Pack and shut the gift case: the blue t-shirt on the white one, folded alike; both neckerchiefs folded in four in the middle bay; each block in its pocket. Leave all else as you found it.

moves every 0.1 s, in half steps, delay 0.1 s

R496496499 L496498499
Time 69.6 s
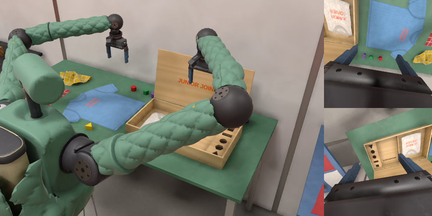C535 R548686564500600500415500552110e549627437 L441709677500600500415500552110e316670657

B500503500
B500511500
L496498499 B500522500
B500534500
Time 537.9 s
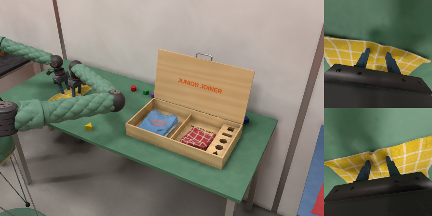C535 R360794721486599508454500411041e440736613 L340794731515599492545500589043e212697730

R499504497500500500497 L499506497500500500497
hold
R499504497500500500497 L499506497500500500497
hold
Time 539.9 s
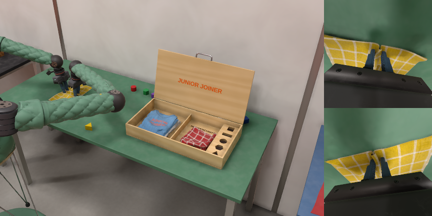C535 R360794721485599508454500411014e440736613 L340794732515599493545500589016e212697730

R499504497500500500497 L498506496500500500497
hold
R501504496500500500497 L499506497500500500497
hold
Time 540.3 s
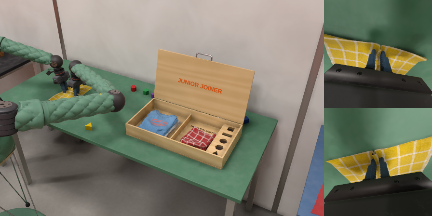C535 R360794721486599508455500411011e440736613 L340794731515599493545500589011e212697730

L499506497500500500497
R499504497499500502496
R499504497499500502508
hold
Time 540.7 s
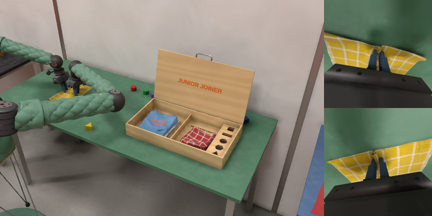C535 R360794721486599507455500411010e440736613 L340794731515599493545500589008e212697730

hold
L499506497500500500497
hold
hold
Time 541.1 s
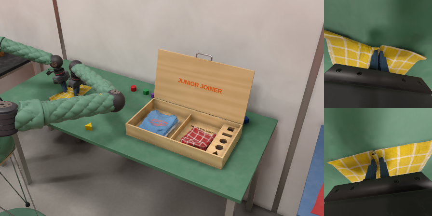C535 R360794721485599507455500411011e440736613 L340794731515599493545500589003e212697730

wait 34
R501502496500502500506 L499506497499500502497
L499504497
hold
R499500497 L498504496500500500506
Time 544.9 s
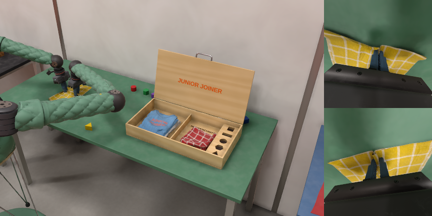C535 R360794721486599508454500411011e440736612 L340794732515599492546500589002e213697730

L498502496
hold
R499498497
L498500496
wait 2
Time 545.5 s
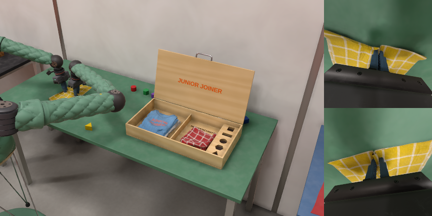C535 R360794721486599507454500411011e440736613 L340794731515599492546500589003e212697730

hold
R501488496 L499492497
R501478496 L499480497
R501466498 L499468497
R499458497 L499458497e507486500
R501452496 L499450497502502501500e510480499
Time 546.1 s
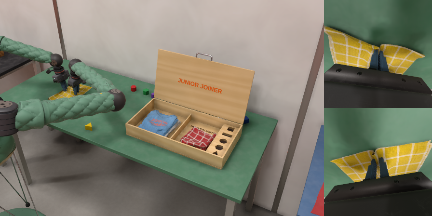C535 R360789721485599508454500411011e440733613 L340790731515599492545500589003e211695730

R501450496 L501446498e510482499
R499448497 L501450498e503488499
R501448498500502500500 L501448498e503490499
R499448497 L499448497500502500500e506488499
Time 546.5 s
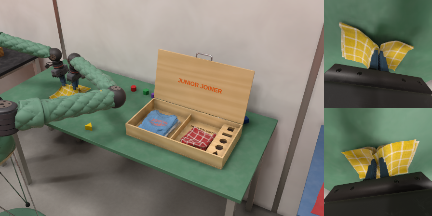C535 R360778721486599508454500411011e441728613 L340778732515599493546500589003e210689729

R499450497 L499450497e506486499
R502448497 L502448497e506484499
R502448497500502500500 L502448497
R501450496 L502450497500502500500
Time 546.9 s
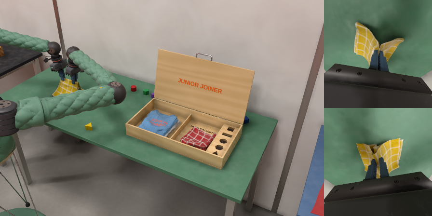C535 R360769721486599508453500412011e441723614 L340769731515599492547500588003e208685728

R501448496 L502448497
R503450495500502500500 L502450497
R504450493e499478504 L505448496500502500500e513484499
R504448493 L506448494e516480498
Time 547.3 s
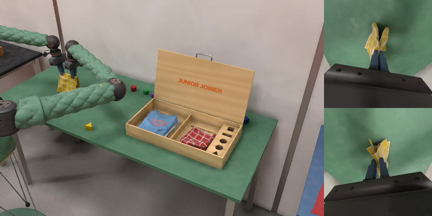C535 R360758720486599508452500412011e442718614 L340758731515599492548500588003e208681727

R504448493 L506450494
R506454494500502500500 L506454494500502500500
R506460494 L505460496
R503470495 L503470495
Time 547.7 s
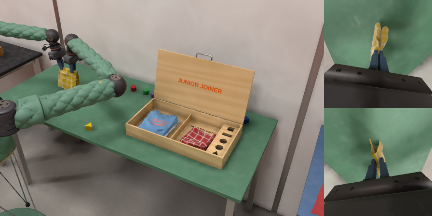C535 R362748719486599508451500413011e442713614 L341748731515599492549500587003e208677726

R503478495 L503478495
L502486497
R501494496
R499496497
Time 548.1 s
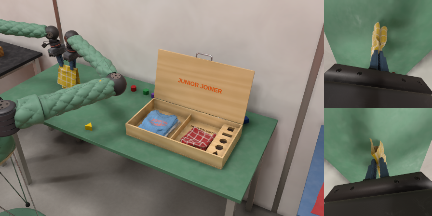C535 R362745719486599508451500413011e443712614 L342745731515599492549500587003e208676726

hold
hold
hold
hold
